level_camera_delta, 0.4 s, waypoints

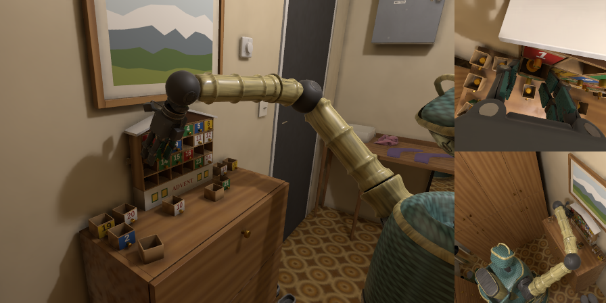R -201 271 776, -40 87 30, 59 -1 81, 49. Camera 468, 1 32 95, 100 -3 0

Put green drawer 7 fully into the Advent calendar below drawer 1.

R500500500500500500512
